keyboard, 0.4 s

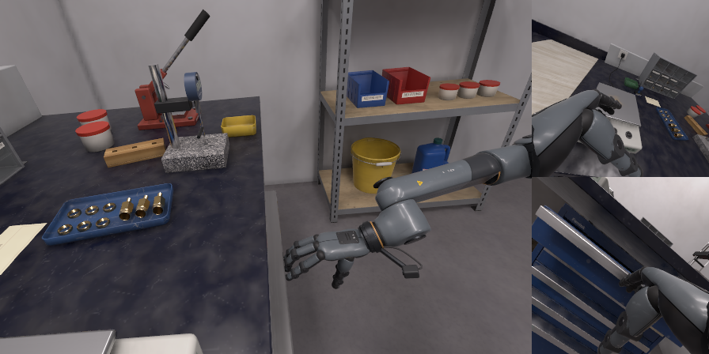R 61 527 404, -49 87 -3, -87 -49 -4, 96, tips 17 -13 122, 29 105 124, 6 105 125, -18 106 121. L -43 141 17, -19 54 82, 94 -14 31, 96, tips 17 13 122, 29 -106 124, 6 -107 125, -18 -107 121. Camera 555, -4 54 84, 100 8 0

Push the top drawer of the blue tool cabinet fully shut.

R> a41 s3 index 0 1 0 middle 0 3 0 ring 0 1 -1
